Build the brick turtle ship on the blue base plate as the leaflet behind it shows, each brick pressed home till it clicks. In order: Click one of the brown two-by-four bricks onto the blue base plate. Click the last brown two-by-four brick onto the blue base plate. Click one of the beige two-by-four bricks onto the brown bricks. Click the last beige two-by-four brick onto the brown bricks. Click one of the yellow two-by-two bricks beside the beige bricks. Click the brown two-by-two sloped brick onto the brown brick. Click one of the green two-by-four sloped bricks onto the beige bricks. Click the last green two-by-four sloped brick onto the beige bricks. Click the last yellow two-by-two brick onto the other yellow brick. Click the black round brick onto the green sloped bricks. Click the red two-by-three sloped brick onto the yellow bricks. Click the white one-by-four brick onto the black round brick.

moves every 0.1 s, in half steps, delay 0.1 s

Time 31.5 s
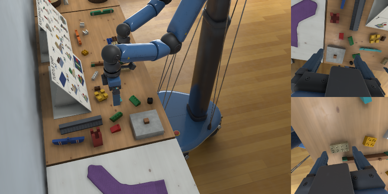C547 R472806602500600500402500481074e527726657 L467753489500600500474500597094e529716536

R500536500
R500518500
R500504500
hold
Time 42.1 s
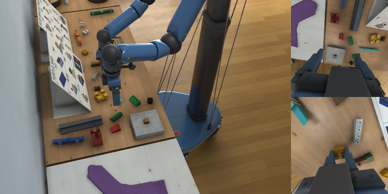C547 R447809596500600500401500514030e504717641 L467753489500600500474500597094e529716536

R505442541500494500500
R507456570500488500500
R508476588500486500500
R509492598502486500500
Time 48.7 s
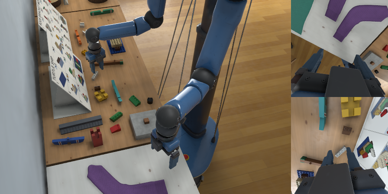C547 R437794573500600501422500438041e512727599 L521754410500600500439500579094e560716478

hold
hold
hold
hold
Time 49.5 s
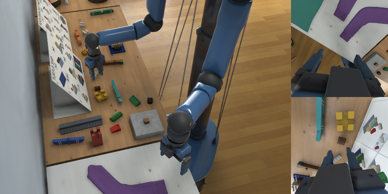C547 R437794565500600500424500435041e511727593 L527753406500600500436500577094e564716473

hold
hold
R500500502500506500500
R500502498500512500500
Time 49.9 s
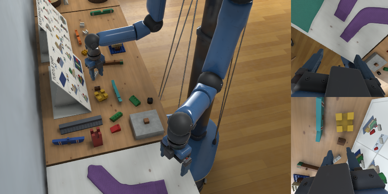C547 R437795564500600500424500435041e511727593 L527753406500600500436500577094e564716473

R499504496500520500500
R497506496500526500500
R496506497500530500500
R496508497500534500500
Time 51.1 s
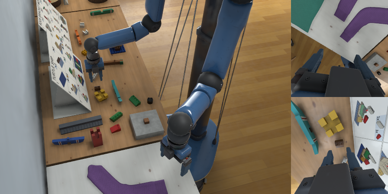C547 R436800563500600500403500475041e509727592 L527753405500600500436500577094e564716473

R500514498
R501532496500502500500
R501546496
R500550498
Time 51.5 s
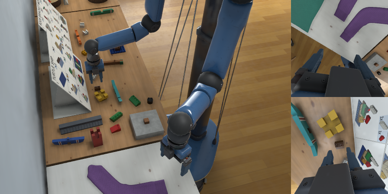C547 R436803563500600500403500476041e508727591 L527753405500600500436500577094e564716473

R500546500
R502536500
R500518500498500502500
hold
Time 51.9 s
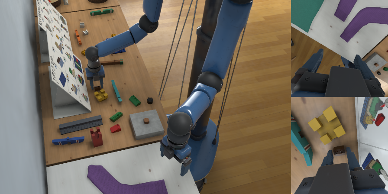C547 R436813562501600500403501476041e505726590 L527753405500600500436500577094e564716473

hold
R502498500500500500460
hold
R500500500
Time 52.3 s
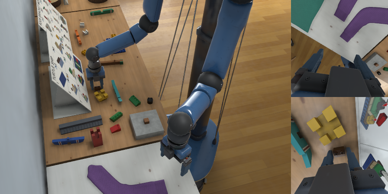C547 R436814562500600499403500476041e506726590 L527753405500600500436500577094e564716473

hold
hold
hold
hold
hold
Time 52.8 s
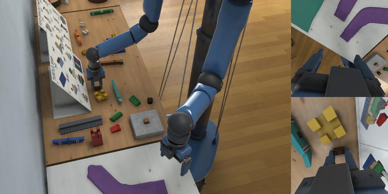C547 R436814562500600499403500476031e505726590 L527753405500600500436500577094e564716473

hold
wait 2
R500484500
R500464500500502500500
R503446506500508500500
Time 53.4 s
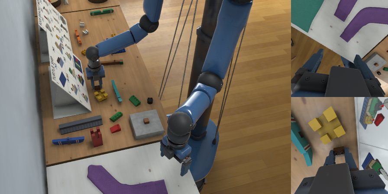C547 R436811562500600499403500476030e506726590 L527753405500600500436500577094e564716473

R506438515500516500500
R506450529500532500500
R510470544500548498500
R511486552500556498500
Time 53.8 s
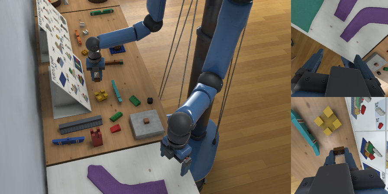C547 R437800567499600499400499495030e511727593 L527753405500600500436500577094e564716473

R511496554502560498500
R511502554502560498500
R513506554502560498500
R513504554502560498500
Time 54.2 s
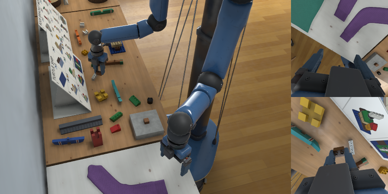C547 R440799579501600500408501540030e516727594 L527753405500600500436500577094e564716473

R513502554502558500500
R515502556502558500500
R515502556502560498500
R514502558502560498500
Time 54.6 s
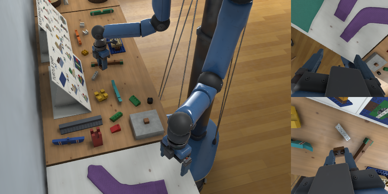C547 R443800592501600500436501577030e520727594 L527753405500600500436500577094e564716473

R516500559500560500500
R516496559500560500500
R516496561502558498500
R518496561502558498500
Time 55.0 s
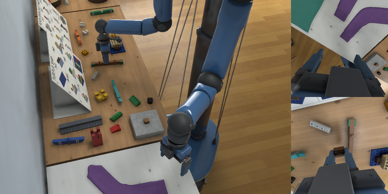C547 R446800605502600499478501598030e523727593 L527753405500600500436500577094e564716473

R518496559500560498500
R519496557502560498500
R519496557502560500500
R519496555502558500500
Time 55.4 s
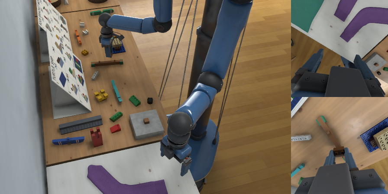C547 R450799618503600499524500597030e523727592 L527753405500600500436500577094e564716473

R519494553502558500500
R519494551502560500500
R521496551502560500500
R521498551504560501500
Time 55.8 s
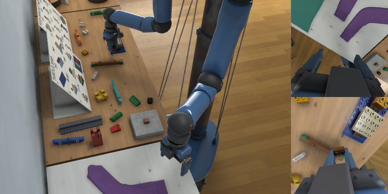C547 R455798630501600499566500576030e522727590 L527753405500600500436500577094e564716473

R520498549504558501500
R518500545502554500500
R515504540502548502500
R510510530502534502500
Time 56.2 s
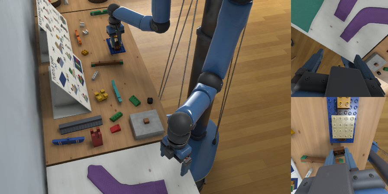C547 R459798641500600500591500540030e520727590 L527753405500600500436500577094e564716473

R508514517500522500500
R505510509
R502502502500502500500
R500500500
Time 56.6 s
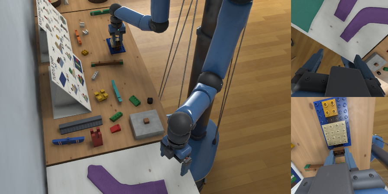C547 R460800644500600500596500527030e519727591 L527753405500600500436500577094e564716473

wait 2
R498506500
R498514500
R498518502
R498518502
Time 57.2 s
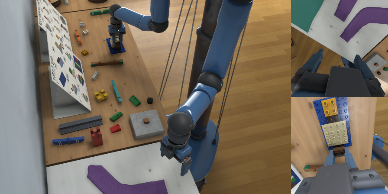C547 R460802644500600500596500527030e518727592 L527753405500600500436500577094e564716473

R500514502
R499510504
R499508504
R500506502
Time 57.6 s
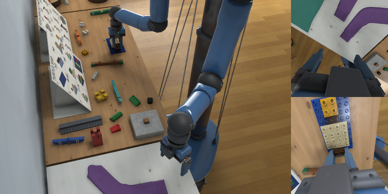C547 R460805645500600500596500527030e517727593 L527753405500600500436500577094e564716473

R500506500
R500506500
R500508500
R500510500
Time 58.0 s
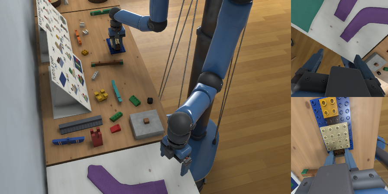C547 R460807645500600500596500527030e517727593 L527753405500600500436500577094e564716473

R500512500
R500512500
hold
hold
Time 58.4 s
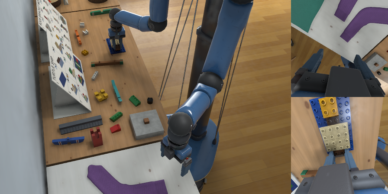C547 R460808645500600501596500527030e516727593 L527753405500600500436500577094e564716473

hold
R500506500
R502502500500498500511
R502500500
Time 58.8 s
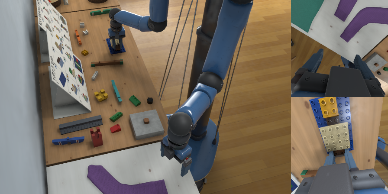C547 R460808645500600501596500527030e516727593 L527753405500600500436500577094e564716473

hold
hold
hold
hold
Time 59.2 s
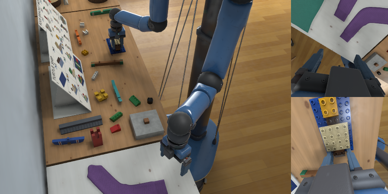C547 R460808645500600501596500528041e517727593 L527753405500600500436500577094e564716473

hold
hold
R500484500
R501466496500498500500
R497460477500488498500
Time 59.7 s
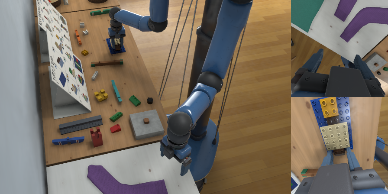C547 R460805645500600501596500528041e517727593 L527753405500600500436500577094e564716473

R490464454497474494533
R482478425493458491500
R479496404491448489500
R480504394491444489500
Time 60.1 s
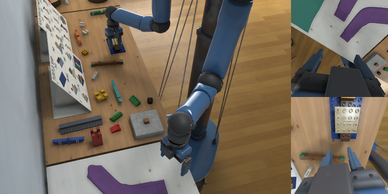C547 R457799632505600498586496551054e520727591 L527753405500600500436500577094e564716473

R482506393489442488500
R490506392489442488500
R500502393493444491500
R514498395495446491500
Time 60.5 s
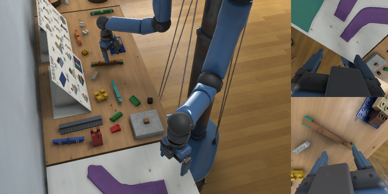C547 R454800608516599497556494583074e521727593 L527753405500600500436500577094e564716473

R524494394497448492500
R532494397499450494500
R540494400499452496500
R545494403494452499500
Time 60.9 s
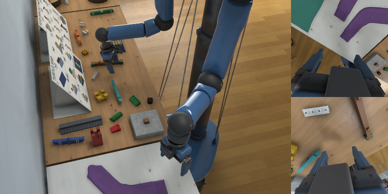C547 R460799585521598504519492598074e525726595 L527753405500600500436500577094e564716473

R549496404492452503500
R553498404489452507500
R557498407487452508500
R559498409486452512500
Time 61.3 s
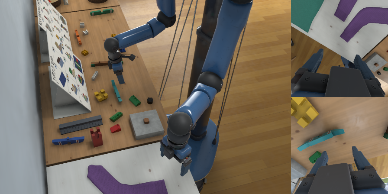C547 R472798564515599506481496598074e528726602 L527753405500600500436500577094e564716473

R558500411486452514500
R556502415488456513500
R551504424490460511500
R536508444493470509500
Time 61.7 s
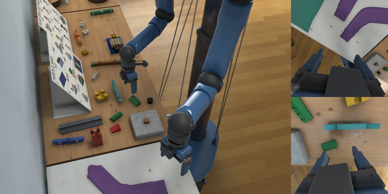C547 R484798545504600502449500586074e526725609 L527753405500600500436500577094e564716473

R521512464495482505500
R510508483
R503502494498498500500
hold
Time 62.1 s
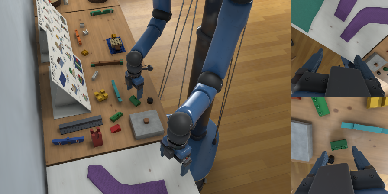C547 R488800539500600500438500579074e523725609 L527753405500600500436500577094e564716473

hold
R502516500
R502532500
R500544498500502500500
R500550498
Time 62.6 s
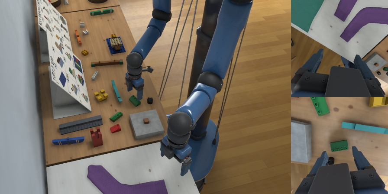C547 R489803539500600500438500579074e522725609 L527753405500600500436500577094e564716473

R500546500
R500534500
R500518500
hold
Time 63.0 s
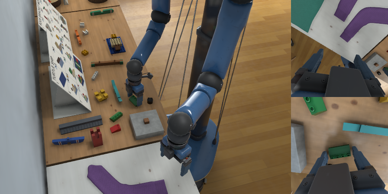C547 R489813538500600500439500579074e521726606 L527753405500600500436500577094e564716473

hold
R502500500500500500460
R502500500500500500460
R500500500500500500460
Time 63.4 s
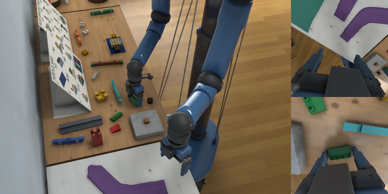C547 R489814538500600500439500579074e521726606 L527753405500600500436500577094e564716473

R500498500500500500460
R500498500500500500490
R500500500500500500490
R500500502500500500490
hold
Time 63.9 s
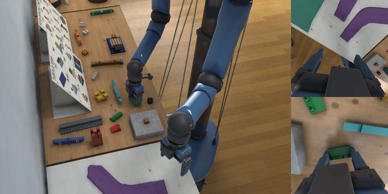C547 R489814538500600500439500579062e521726606 L527753405500600500436500577094e564716473

R500500500
hold
hold
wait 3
R500484500
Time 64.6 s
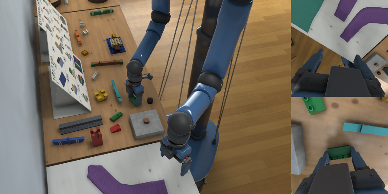C547 R489814538500600500439500579062e521726606 L527753405500600500436500577094e564716473

R500466502
R497446506500506500500
R490436513500516498500
R478450527503532494500
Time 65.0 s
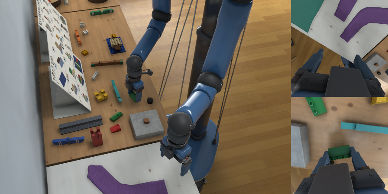C547 R488805539500600499442501581062e522726608 L527753405500600500436500577094e564716473

R466472542505546491500
R459490547507554491500
R459502549507558491500
R459508549509560491500
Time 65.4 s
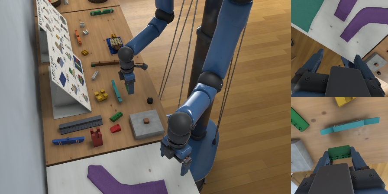C547 R481800548508600502475500597062e526725608 L527753405500600500436500577094e564716473

R459508551511558491500
R461506553511558493500
R462504555511558495500
R464502558511558495500
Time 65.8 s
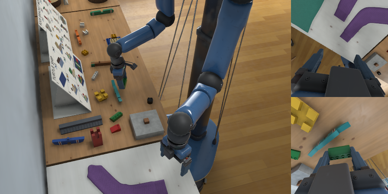C547 R472801560515599504520493598062e527726603 L527753405500600500436500577094e564716473

R466498560511558495500
R467494562512560498500
R469492564512558500500
R471488567510558499500
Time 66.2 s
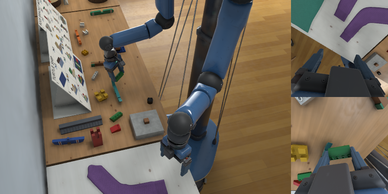C547 R464800573520598503561485578062e526726598 L527753405500600500436500577094e564716473

R475484567508558499500
R477484569508558501500
R480484574510558501500
R482484574510558501500
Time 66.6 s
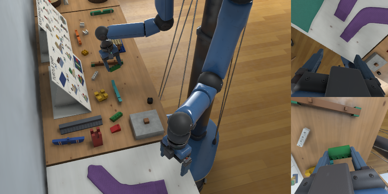C547 R458797589521598499589481542062e525726595 L527753405500600500436500577094e564716473

R484486577510558501500
R489488579510560503500
R494492578510558503500
R498496578512558504500
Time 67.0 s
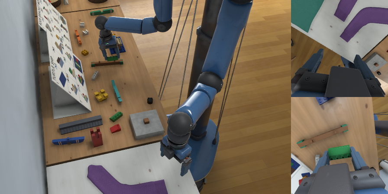C547 R456794606518598496598482497062e523727593 L527753405500600500436500577094e564716473

R501498581512558504500
R503500583511558506500
R505502585511558506500
R509504586511558508500
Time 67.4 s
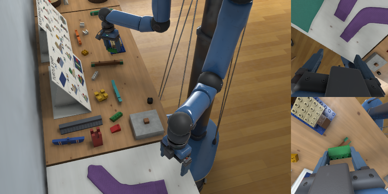C547 R456794624513599496587486453062e520727592 L527753405500600500436500577094e564716473

R509506586511558508500
R511508586509558507500
R511508584507558509500
R510510578507554509500
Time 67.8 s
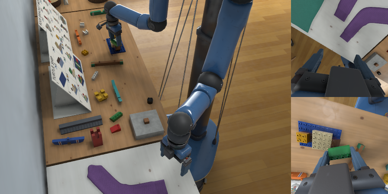C547 R458796643506600498558494419062e516727593 L527753405500600500436500577094e564716473

R509514570507548507500
R507518549503534504500
R504518531501520504500
R500512514
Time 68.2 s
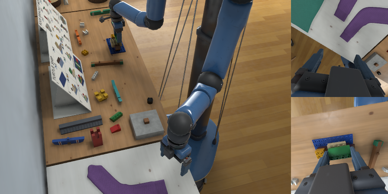C547 R460799656501600499529499404062e512727598 L527753406500600500436500577094e564716473

R500504502502502500500
hold
hold
hold
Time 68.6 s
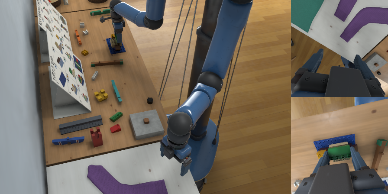C547 R460800657501600500527500404062e512727598 L527753405500600500436500577094e564716473

hold
R498502502
R498504502
hold
R500504500
